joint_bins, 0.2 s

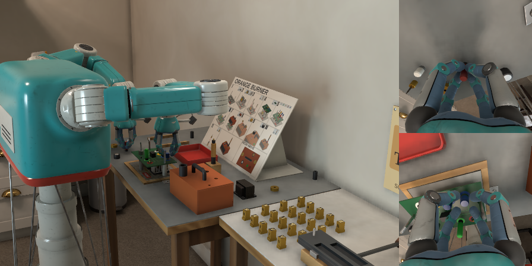R joints 88 36 -79 112 -92 83 69, 368 -63 79, 0 0 -100, -91 -42 0, 26, tips 0 -21 123, 18 0 122, 0 18 122, -20 0 122. L joints 79 64 -89 131 -101 72 4, 338 222 25, 0 0 -100, 16 -99 0, 5, tips 0 8 122, 10 0 123, 0 -10 123, -8 0 122. Torso joints 392. Base. Camera -359 -1467 638, 50 82 -30, 86 -52 0

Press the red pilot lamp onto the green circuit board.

131 130 131 129 132 130 128 146 128 116 129 141 128 129 128 140 129 116 128 129 128 128 128 128 128 128 128 0 128 128 128 128 128 128 128 128 128 128 128 128 128 128 128 128
